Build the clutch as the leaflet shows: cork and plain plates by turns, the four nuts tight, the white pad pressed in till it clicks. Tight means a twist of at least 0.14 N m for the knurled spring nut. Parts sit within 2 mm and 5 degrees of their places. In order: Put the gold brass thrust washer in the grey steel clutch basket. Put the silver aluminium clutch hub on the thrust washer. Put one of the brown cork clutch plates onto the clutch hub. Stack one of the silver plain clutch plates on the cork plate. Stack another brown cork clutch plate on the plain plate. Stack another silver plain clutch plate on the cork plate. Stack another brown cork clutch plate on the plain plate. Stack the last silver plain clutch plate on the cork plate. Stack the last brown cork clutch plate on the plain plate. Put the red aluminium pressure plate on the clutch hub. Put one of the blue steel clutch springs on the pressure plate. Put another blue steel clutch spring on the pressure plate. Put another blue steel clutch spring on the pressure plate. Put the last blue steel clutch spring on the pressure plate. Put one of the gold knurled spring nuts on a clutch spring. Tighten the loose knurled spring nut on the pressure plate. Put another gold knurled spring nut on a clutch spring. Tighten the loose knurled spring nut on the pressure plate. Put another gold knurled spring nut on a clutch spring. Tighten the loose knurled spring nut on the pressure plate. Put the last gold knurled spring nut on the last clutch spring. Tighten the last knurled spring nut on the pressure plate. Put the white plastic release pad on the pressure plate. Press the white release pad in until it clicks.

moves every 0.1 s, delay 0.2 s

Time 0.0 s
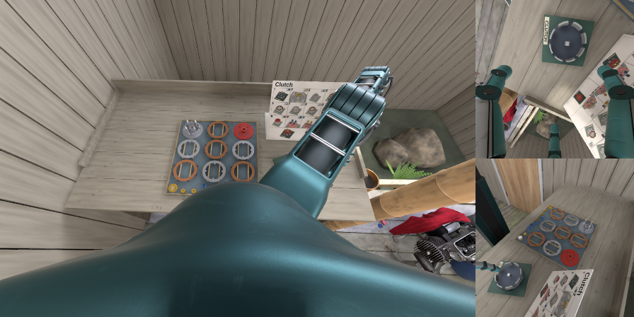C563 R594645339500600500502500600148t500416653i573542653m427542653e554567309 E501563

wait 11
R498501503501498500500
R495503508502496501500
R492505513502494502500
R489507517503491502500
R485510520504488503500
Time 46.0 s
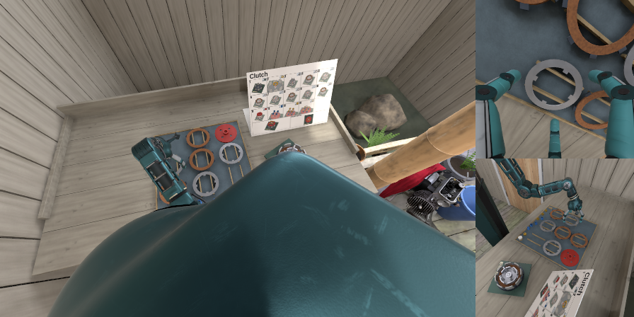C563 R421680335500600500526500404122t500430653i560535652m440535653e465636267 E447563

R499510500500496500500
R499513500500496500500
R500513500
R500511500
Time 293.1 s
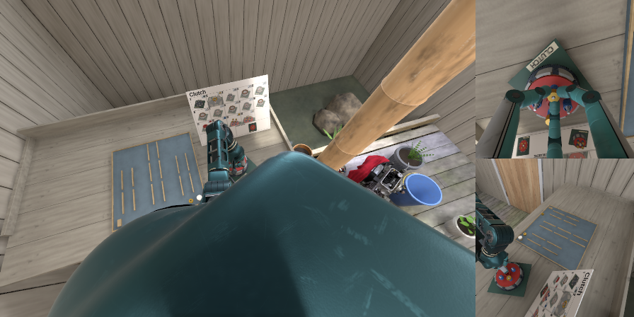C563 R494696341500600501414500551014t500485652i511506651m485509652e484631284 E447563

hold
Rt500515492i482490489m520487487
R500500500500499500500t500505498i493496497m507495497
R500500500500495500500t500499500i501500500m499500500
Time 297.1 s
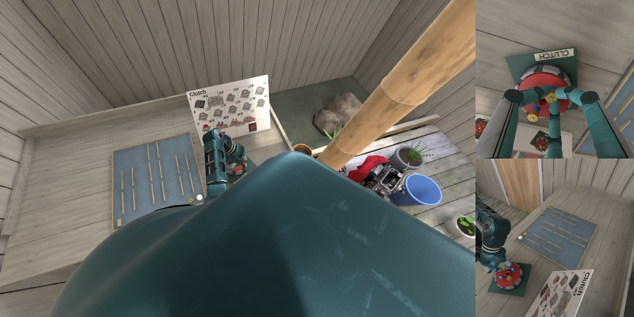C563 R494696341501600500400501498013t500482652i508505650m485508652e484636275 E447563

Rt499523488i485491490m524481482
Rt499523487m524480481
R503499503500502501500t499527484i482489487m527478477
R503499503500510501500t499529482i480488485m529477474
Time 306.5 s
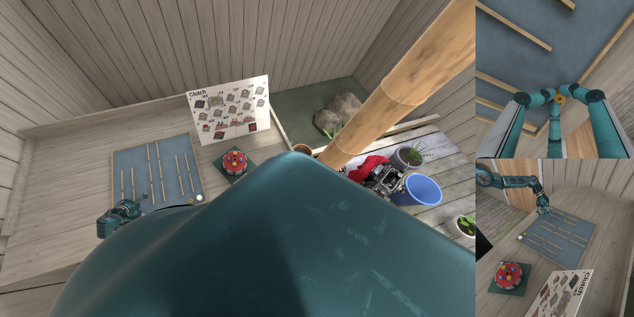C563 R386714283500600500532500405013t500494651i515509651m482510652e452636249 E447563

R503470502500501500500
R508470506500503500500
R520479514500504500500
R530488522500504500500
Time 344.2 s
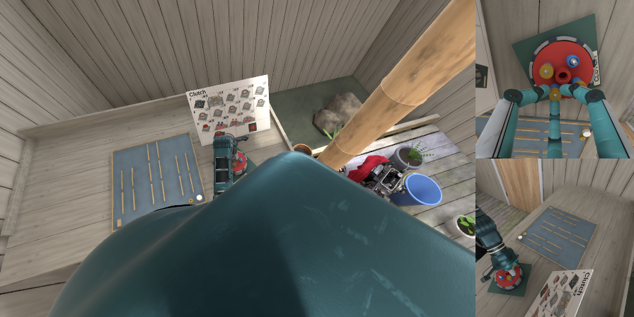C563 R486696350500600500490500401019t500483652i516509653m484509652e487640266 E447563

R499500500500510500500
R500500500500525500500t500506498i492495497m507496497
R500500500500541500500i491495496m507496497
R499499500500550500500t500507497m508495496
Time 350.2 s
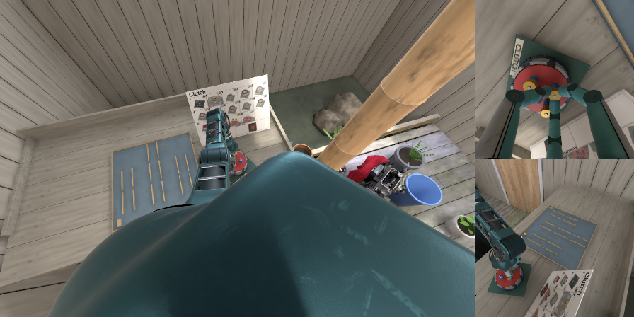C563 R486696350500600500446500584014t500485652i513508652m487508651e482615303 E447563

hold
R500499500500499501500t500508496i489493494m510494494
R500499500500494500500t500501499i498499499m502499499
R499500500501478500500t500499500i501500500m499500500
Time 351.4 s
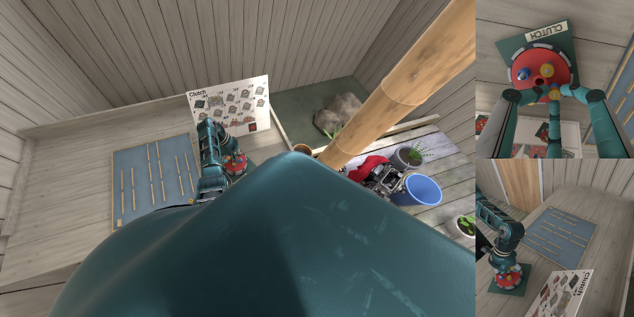C563 R486696350500600499400500497023t500481652i517510652m483510652e480630285 E447563

R501500500500490500500
Rt500499500
hold
R499500500
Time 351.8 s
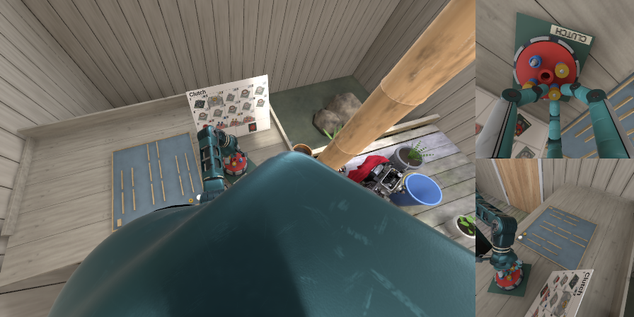C563 R486696350500600500411500455025t500480652i518510652m482510652e481635278 E447563

hold
hold
R499500499
hold
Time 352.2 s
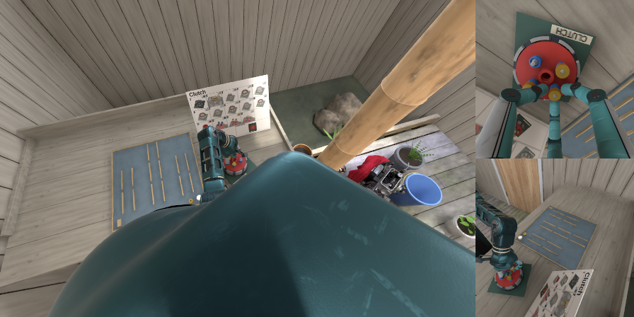C563 R486696350500600500411500455026t500479652i518511652m482510652e481635277 E447563

hold
hold
Rt500505500i496498500m504498500
R500500500500501500500
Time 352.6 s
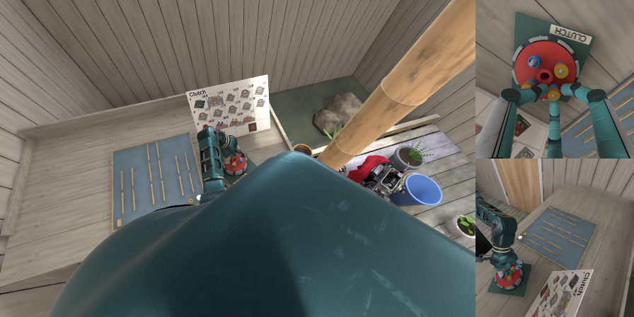C563 R486696350500600500411500455026t500479652i518511652m482510652e481635277 E447563

Rt500505500i496497500m504498500
R500500500500502500500t500499500i496497500m504498500
R500500500500506500500t500502499i499499499m501500499
R500500499500512500500t500510495i490494494m510494494
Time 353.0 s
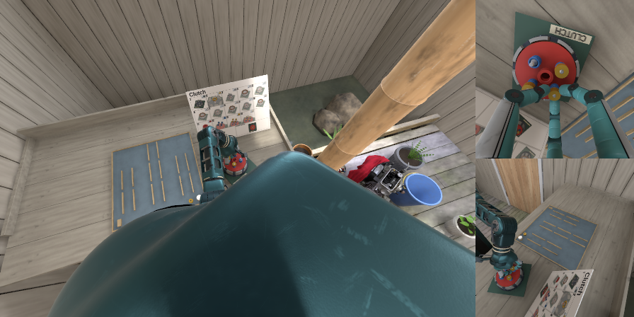C563 R486696350500600500410500456019t500482653i515509653m485509653e481635277 E447563

R500500499500525500500t500518491i481489487m519489487
R500500500500538500500t500523488i475485482m526485482
R500499501500544500500t500522488i476486484m525485483
R500499500499545500500i477487484
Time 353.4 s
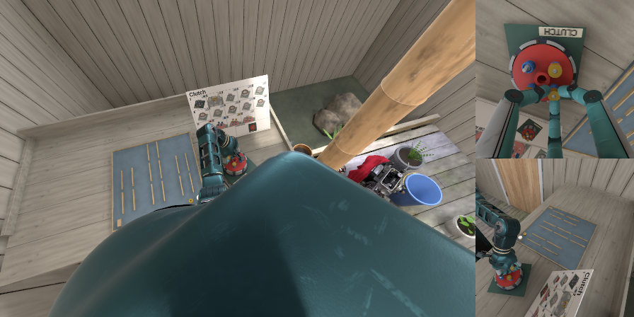C563 R486696350500600500401500483015t500483652i513507651m486508651e481633281 E447563

R500499500499546500500i478487485
R500499500500546500500m525485483
R500499500500545500500t500516492i485491491m518489489
R501499500499542500500t500515493m517489490
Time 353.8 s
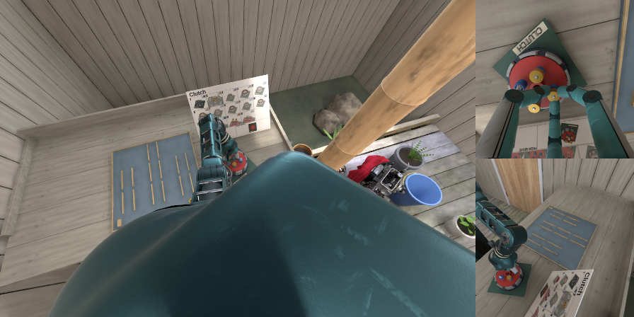C563 R486696350500600500413500549014t500483652i512507651m486508651e480624293 E447563

R501499499499527500500i485491491m518489489
Rt500516492i483490490m519488488
Rt500518491i480488487m522486486
Rt500520490i478487485m524485484
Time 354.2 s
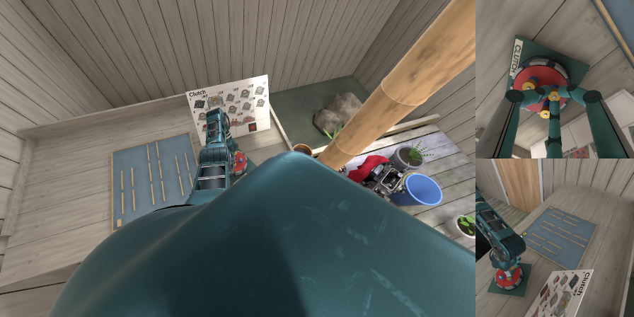C563 R486696350500600500447500584015t500484652i513507651m486508652e482615303 E447563

Rt500515492i482490489m519488488
Rt500505498i494496497m507496497
R500499500500495500500t500499500i501500500m499500500
R500500500500476500500t500498500
R499500500501457501500t500498500i501501500m499501500
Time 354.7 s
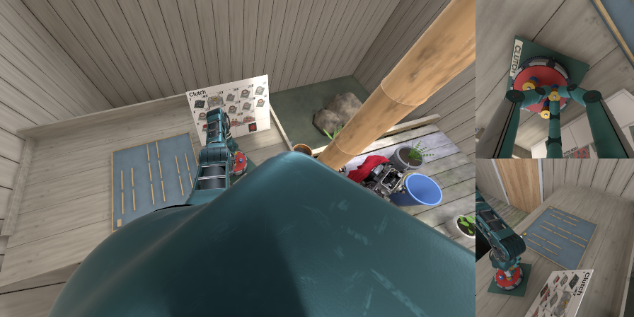C563 R486696350500600500446500584015t500484652i513507652m486508652e482615303 E447563

R499500500501449500500t500498499i501501499m498501499
R500500499500448499500t500499499
R500500499500447500500i501501500m499500500
R500500499500446500500i502501500
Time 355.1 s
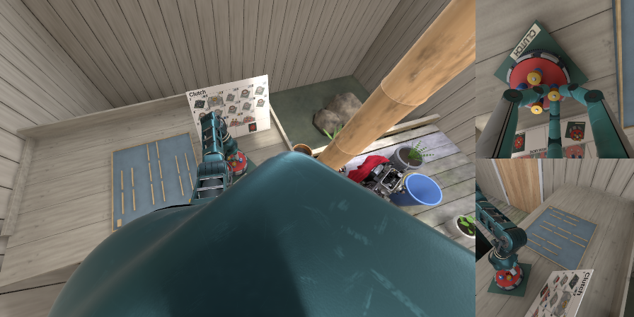C563 R486696350499600500411499545020t500481652i515509652m484509652e480624294 E447563

R500500500501447500500
R500500500501451500500i502501500
R500500499501470499500t500499500
R500500499500489499500i501500501m499500501
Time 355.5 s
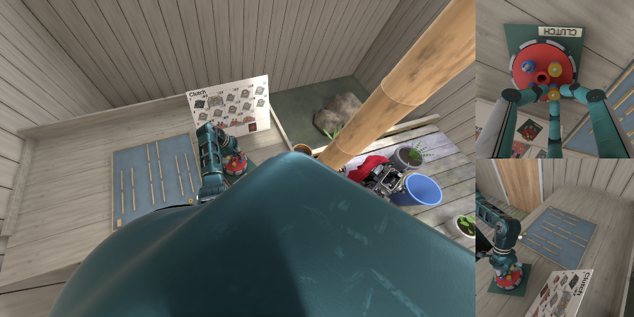C563 R486696350499600500406499467023t500480652i516509651m483510652e481634279 E447563

R500501500500498500500t500499501
Ri501500501
R500500500t500501501i499499501m502499500
Rt500505500i496498500m505497500
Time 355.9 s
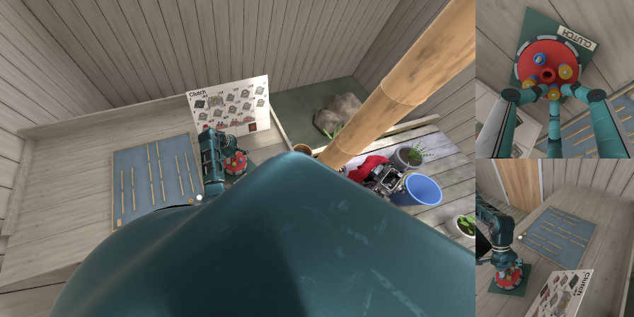C563 R486696350500600500418500442025t500479652i518510652m482510653e482636275 E447563

R500500499500501500500t500506500i495497500
R499500500500502500500t500506500i495497500m505497500
R499500500500503500500t500500499i495497500m501500500
R500500500500505500500t500506497i493496496m507496496
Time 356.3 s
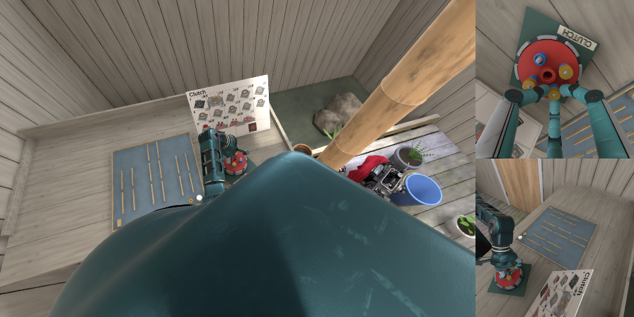C563 R486696350500600500418500443019t500482653i515509653m485509653e482636275 E447563

R500500500500511500500t500515492i484491489m517490489
R500500500500523500500t500522488i476486482m526485482
R499500500500535500500t500523487i475485481m527484481
R499500500500541500500t500522488m526485482
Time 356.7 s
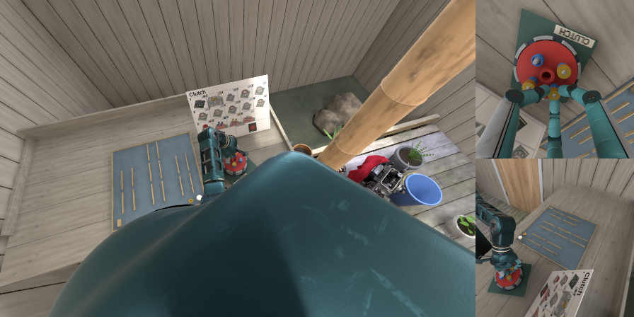C563 R486696350500600500413500451016t500483653i513508652m486508653e482635276 E447563

R500499500500542500500i475486483
R500499500499542500500
R500499500499540500500
R501499500500525500500i478487485
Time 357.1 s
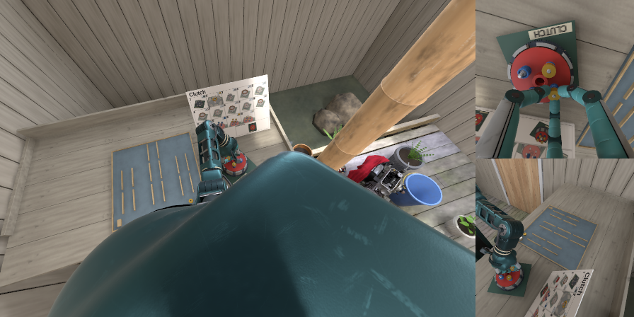C563 R486696350500600501400500505014t500483653i512507651m487508652e479630286 E447563

R501499499500509500500
hold
Ri477486483m525484481
R500500499500502500500i477486483m525484481
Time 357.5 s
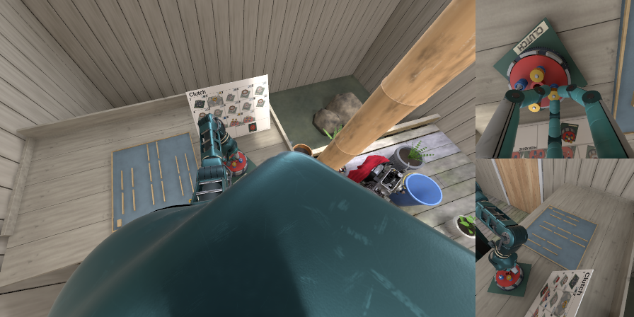C563 R486696350500600500409500542014t500483653i512507652m487508652e479624293 E447563

R500500499500511501500i477486483m525484481
R500500499500519501500m525484482
R500499499499515500500i477486484m525484482
Rt500523487i478486484m526483481
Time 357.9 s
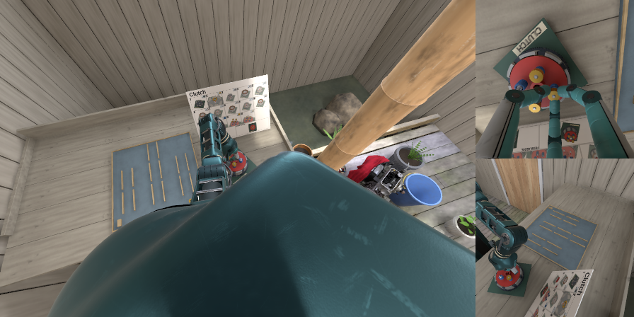C563 R486696350500600500412500547014t500483653i512507652m487508652e480624294 E447563

Ri480487486m527482481
Ri480488486m527482481
R501500501500502500500i480488486m527482481
R501500501500511500500i480488486m527482480
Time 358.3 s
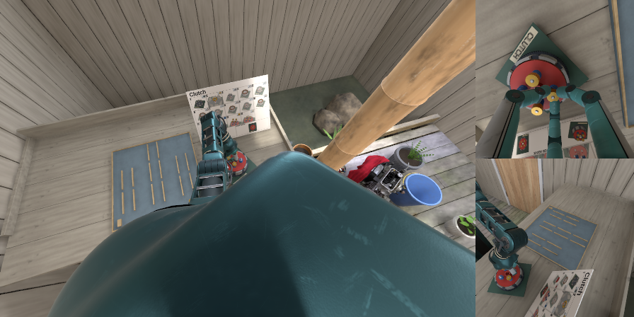C563 R486696350500600500419500558014t500484652i510506651m485509653e480621297 E447563

R501500500500519500500i480488486m527481480
R501500500500515500500m527481481
Ri481488487m526481481
Rm525481481
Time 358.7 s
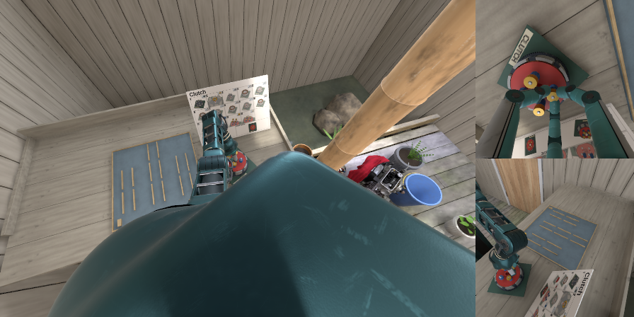C563 R486696350500600500427500569014t500483653i510506651m486508653e481619300 E447563

Rt499524487m525481481
R502500498500503500500t499528483i477486483m529479476
R502500499500512500500t499531481i474484479m532477472
R501500499500520500500t499532480i473484479m533476471
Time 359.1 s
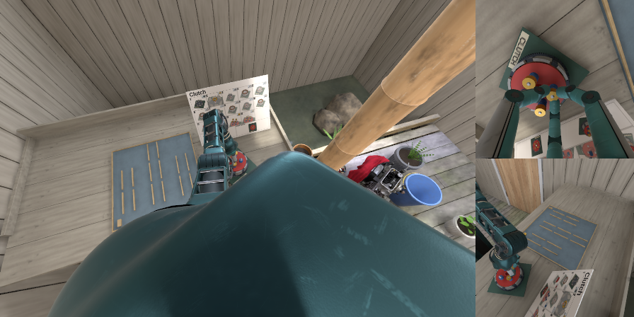C563 R486696350500600500431500572014t500482653i510506651m486508652e481618300 E447563

R501500499500515500500t499531480i473484478m533476470
Rt499530480i471483477m533476470
R500500499499502500500t499530481i471482476m533476470
Rt499529481i470482476m533476470
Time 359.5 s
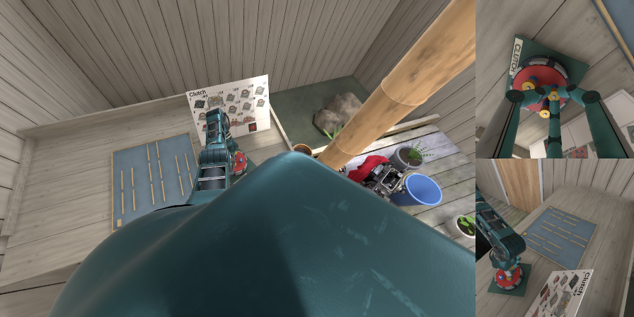C563 R486696350500600500445500584014t500484652i512507651m486508652e482615303 E447563

Rt499529481i470482476m533476470
Rt499523487i477486484m527481480
Rt500508497i491495496m510493495
Rt500499500i500500501m499500500
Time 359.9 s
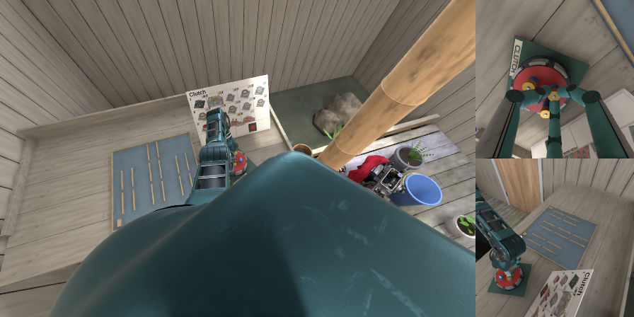C563 R486696350500600500446500584014t500484652i512507651m486508652e482614304 E447563

Rt500499500i501500500
R500500499t500498499i501500499m499501499
Rt500498499i501501499m499501499
Rt500495500i505503500m496502500
Ri506504500m496502500
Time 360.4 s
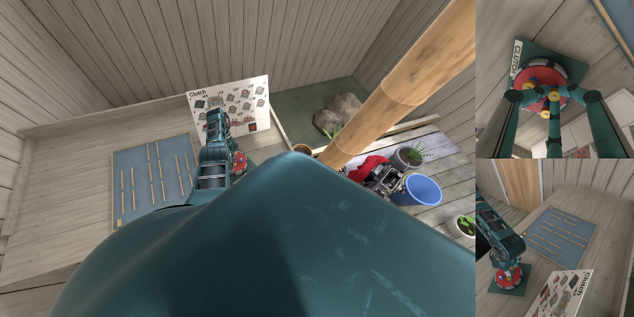C563 R486696350500600500447501585019t500482652i514508652m484509653e482614304 E447563

hold
hold
hold
hold
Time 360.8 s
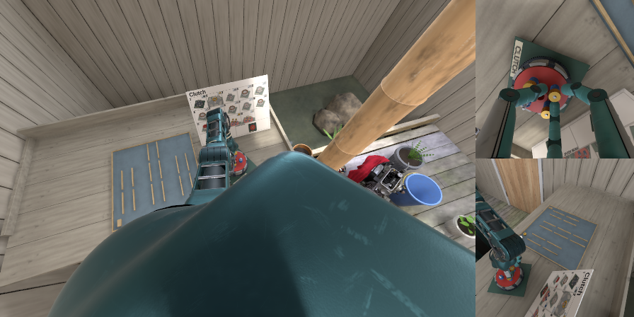C563 R486696350500600499447501585029t500477652i519511652m480512653e482614304 E447563

hold
hold
R501500501
hold
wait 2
